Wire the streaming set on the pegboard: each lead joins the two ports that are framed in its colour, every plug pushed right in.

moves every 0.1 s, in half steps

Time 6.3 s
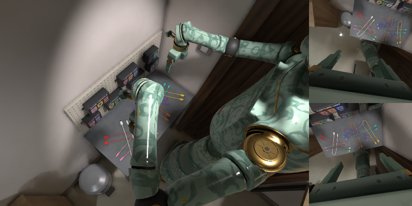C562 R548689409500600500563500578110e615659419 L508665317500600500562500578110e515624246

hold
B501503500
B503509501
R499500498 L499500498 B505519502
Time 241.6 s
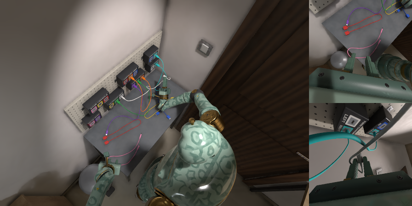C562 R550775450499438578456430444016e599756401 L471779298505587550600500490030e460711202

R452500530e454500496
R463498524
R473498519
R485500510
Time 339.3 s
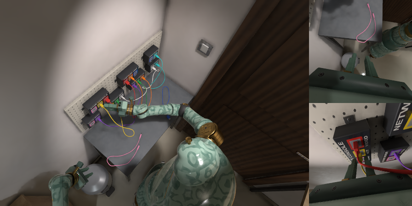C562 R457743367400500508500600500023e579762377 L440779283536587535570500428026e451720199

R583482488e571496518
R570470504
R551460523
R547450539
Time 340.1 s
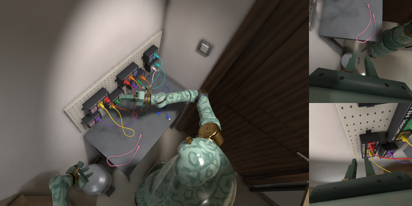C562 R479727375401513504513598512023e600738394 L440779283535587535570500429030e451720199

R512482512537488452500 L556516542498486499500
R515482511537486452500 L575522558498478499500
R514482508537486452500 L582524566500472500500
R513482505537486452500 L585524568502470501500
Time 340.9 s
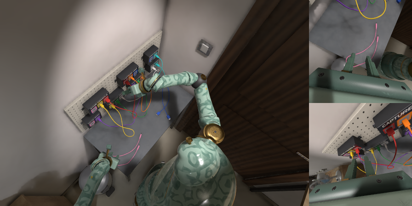C562 R484720380432572512561547564023e585706398 L473790310518587546593500463032e448726216

R511484509539488453500 L581528568500462500500
R511484509538488455500 L580528570502464501500
R517488510534488457500 L581530568502464501500
R542510511522488474500 L580530570502464501500
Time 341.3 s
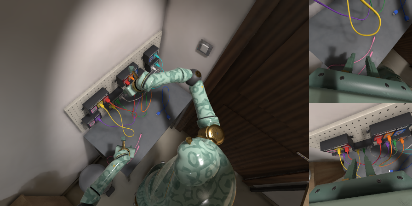C562 R487717382457586529563505578023e573693393 L491796326505587550600499490032e452736237

R571536514508486491500 L576532568499468502500
R588560524501468498500 L574534567499472502500
R588574531497448501511 L567536564501476503500
R584578531498438499500 L548538556502484501500
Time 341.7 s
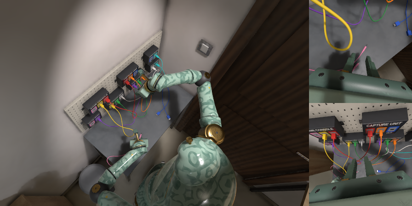C562 R504729387454587521542500591028e593704398 L507804340494587550599500512032e465746257

R581576529500432500500 L532536544500490500500
R576574528500430500500 L515522522
R577574531500432500500
R579576532502436501500
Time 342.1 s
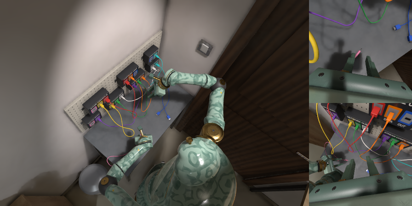C562 R521746393450587495492501600034e619713395 L512809347492587549599500516032e472750263

R576574533502442501500
R568566530500456500500
R553552524500474500500
R531528514
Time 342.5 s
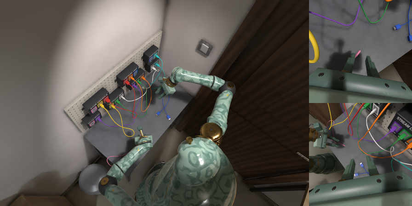C562 R536761400454586479460501592034e630712390 L512809347492587549599500516032e471750263

R510508503
hold
hold
hold
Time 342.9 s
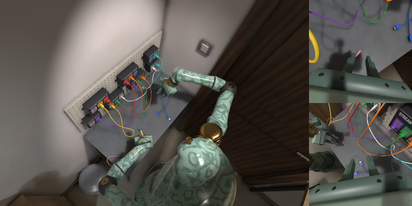C562 R537762400454587479459500591034e631712390 L512809346492587549599500516032e471750263

hold
hold
R498498499
R498498499500498500500
hold
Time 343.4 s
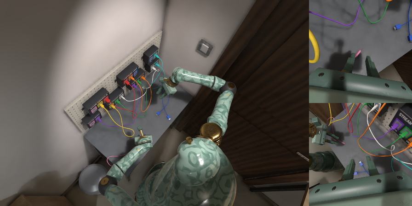C562 R537762400455587479459500591034e631712390 L512809346492587549599500516032e471750263

hold
L495526509500500500495
L489550519e517514507
L489546519e516512509
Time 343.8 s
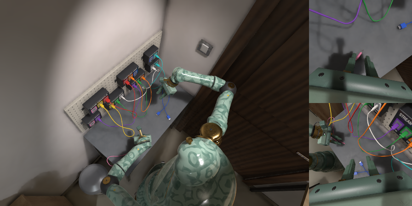C562 R537762400455587479459500591034e631712390 L510814348492587549599500516027e473752264

L493532512e511510504
L497526505
L500526500
L500522500
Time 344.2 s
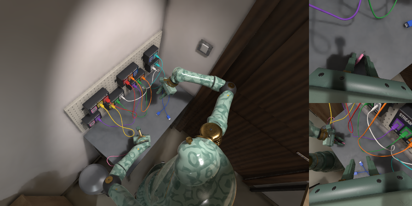C562 R537762400455587479459500591034e631712390 L509822350492587549599500516027e476754265

L500518500
L501512498
L501508498
hold
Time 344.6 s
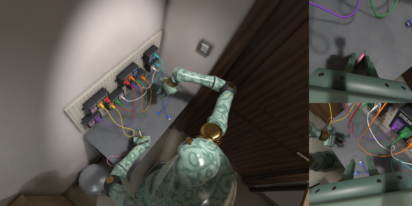C562 R537761400454587479459500591034e631712390 L509823350492586550599500516027e477755264

R500500500 L501508498498498499473
hold
L501508498
hold
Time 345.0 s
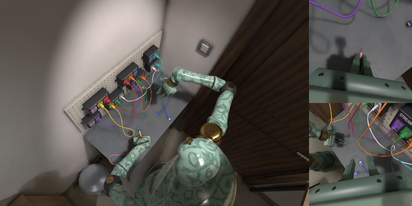C562 R537761400455587479459500591034e631712390 L509823350491587549599500517007e477756264

hold
hold
hold
hold
L496476472
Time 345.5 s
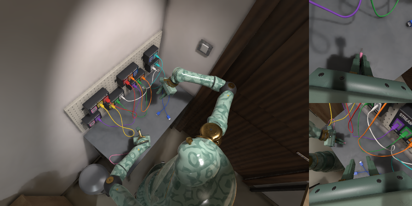C562 R537761400455587479459500591034e631712390 L509823350491587549599500517007e477756264

L489444443
L482422427e437464449
L477414424e437456449
L467404441500494500500e445448459
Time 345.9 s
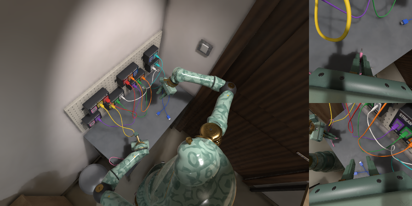C562 R537761400454587479459500591034e631713390 L506808336492586550599500517007e465749254

L458394461500486500500
L448392474497478501500
L440394484497472501500
L431396492499466502500
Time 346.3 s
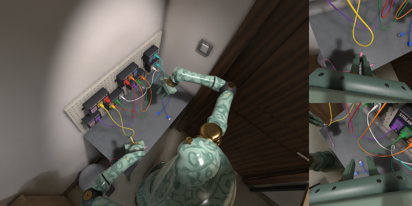C562 R537762400454587479459500591034e631712390 L495785330485587547595499532007e456736249

L424402499499464502500
L412412509499462502500
L402426517499462502500
L395446524500462500500
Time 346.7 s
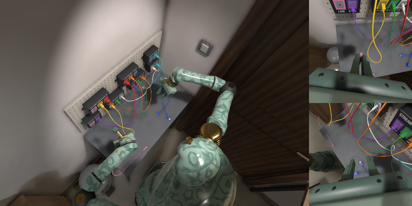C562 R537762400455587479459500591034e631712390 L476767331472587541583500556007e452721248

L389466532502464501500
L389492539501468503500
L401512542501474503500
L421522540502482501500
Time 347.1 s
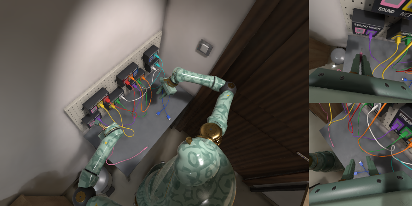C562 R537762400455587479459500591034e631712390 L453764339463587532566500575007e453719252

L440524535502490501500
L466514519501496503500
hold
hold
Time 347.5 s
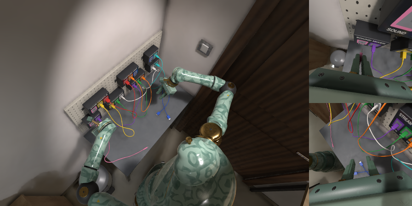C562 R537762400455587479459500591034e631712390 L444767344461587531562501578007e455721255

L503500499
hold
L499504502
L493522505
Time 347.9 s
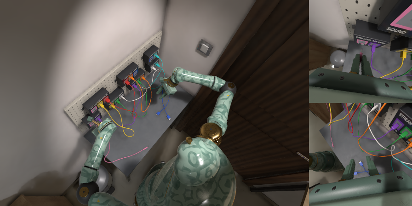C562 R537762400455587479459500591034e631712390 L444767344461587531563501578007e455721256

L484538507
L482532510
L484520511
L485508510
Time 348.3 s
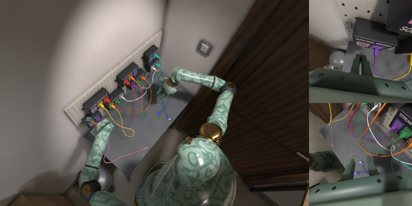C562 R537762400455587479459500591034e631712390 L440775346461587531563501578007e456725257

L488502509
L491498507
L494498506
L494498506
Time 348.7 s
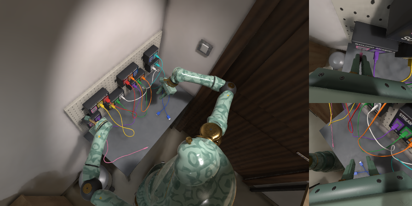C562 R537762400455587479459500591034e631712390 L438775348461587531563501578007e457725259

L493498505
L491500507
L489500507
hold
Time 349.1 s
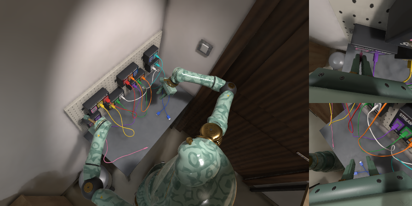C562 R537761400454587479459500591034e631712390 L437775349461587531563501578007e458725260

hold
hold
L491500507
L488502509
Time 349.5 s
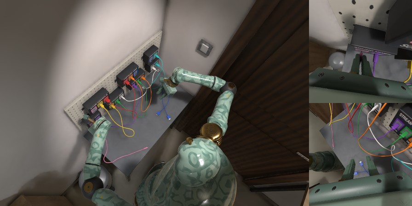C562 R537761400454587479459500591034e631712390 L437775349461587530563501578007e458725260

L486502513
L482504515
L478504517503500502500
L478504517
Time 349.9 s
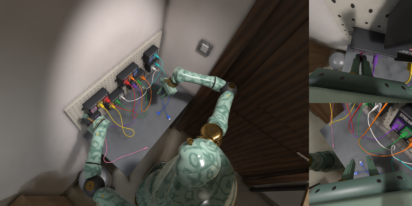C562 R537761400454587479459500591034e631712390 L436775350462587530562501578007e459725262

L482506515508500507500
L482506515510500511500
L482506515506500506500
L482506515502500501500
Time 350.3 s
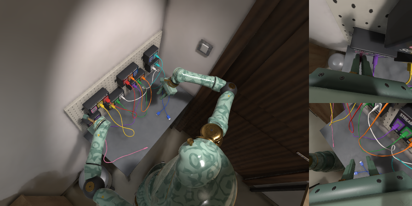C562 R537761400454587479459500591034e631712390 L435775350460586531562501578007e459726261

L482504515502500501500
hold
hold
L487504511506500506500
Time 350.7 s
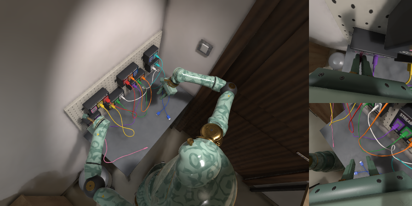C562 R537761400454587479459500591034e631712390 L435775350461587530562501578007e459726262

L490506508507500509500
L490506508513502514500
L490508508516502516500
L490510508517500519500e494510483
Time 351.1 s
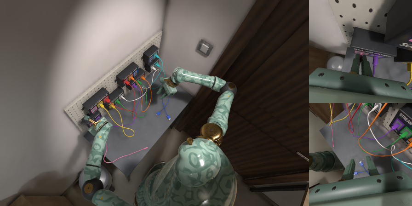C562 R537761400454587479459500591034e631712390 L435775350454581536562500578007e458727259

L492512509515500518500
L492512509510502511500
hold
hold
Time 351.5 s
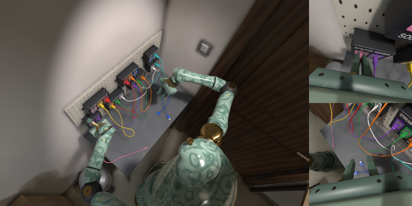C562 R537761400454587479459500591034e631712390 L435775350448575541562500578007e457728256

L490510508492500490500
L489508510481500477500
L488504509477500472500
L488500512482500476500
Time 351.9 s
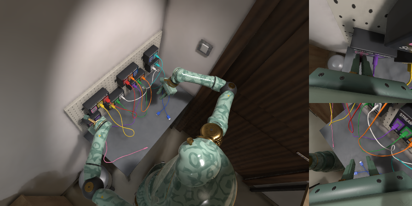C562 R537761400454587479459500591034e631712390 L435775350459586531562501578008e459725261

L487502511496500491500
L486502513508500507500
L486502513508500510500
hold
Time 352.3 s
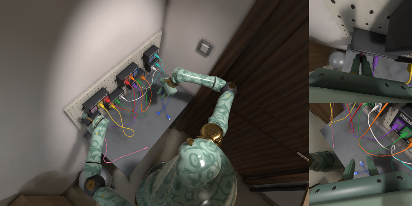C562 R537761400454587479459500591034e631712390 L435775350462588529562501578007e460725263

hold
hold
L493500508
L499498502504502505511
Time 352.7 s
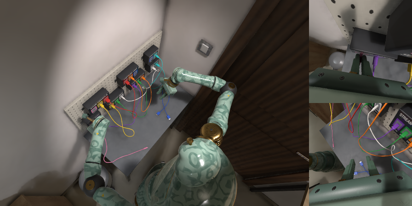C562 R537761400454587479459500591034e631712390 L435775350462588529562501578007e459725262

hold
L499498502
hold
L502494497
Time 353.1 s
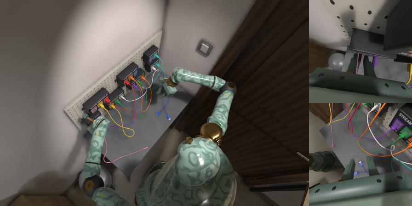C562 R537761400455587479459500591034e631712390 L435775351461587531563501578018e459725261

L511478490
L525460480
L550456467501504498500e477472468
L572464452501514498500
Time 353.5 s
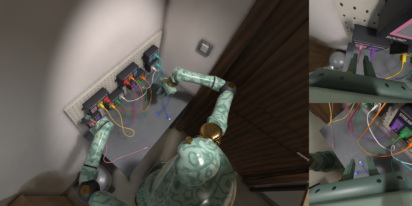C562 R537762400455587479459500591034e631712390 L441768347461586532564500577018e456721257

L592480445498536499500
L606496449498556499507
L606512458498564499500
L604526466499568497500
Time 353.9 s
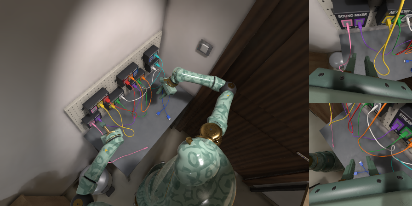C562 R537761400455587479459500591034e631712390 L465767335477586545590501544025e451722245

L597534473499568497500
L593540476498570499500
L587546479500568500500
L583548481501568498500
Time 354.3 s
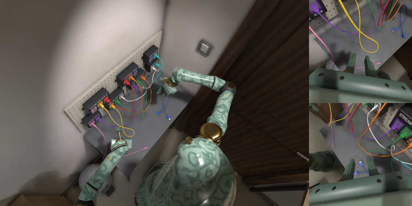C562 R537762400455587479459500591034e631712390 L485777331503587550600501493025e451731239

L580552482499568497500
L580554482499568497500
L581558485500568500500
L580564486502566501500
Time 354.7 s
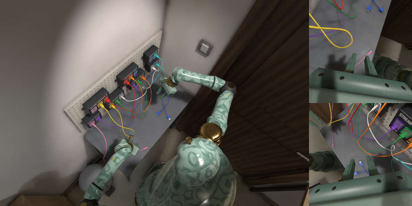C562 R537761400455587479459500591034e631712390 L502789327528587541583500445025e454739239

L580572486500564500500
L573574490500558500500
L559574498501544498500
L541564505501528498500
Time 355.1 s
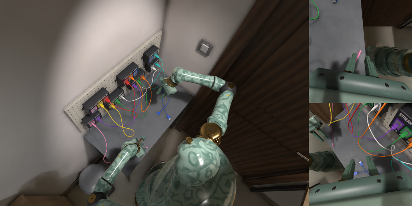C562 R537762400455587479459500591034e631713390 L517806326542586528556499417025e461749246

L519534504502512501500
L504510500
L501500498500500500500
hold
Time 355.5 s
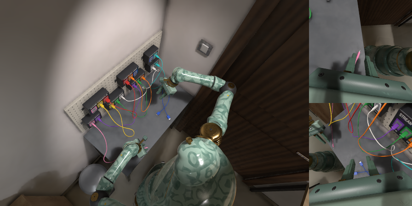C562 R537761400455587479459500591034e631712390 L518809326542586527554500416025e463752247

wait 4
L500498500
hold
hold
hold
L504524505500500500496
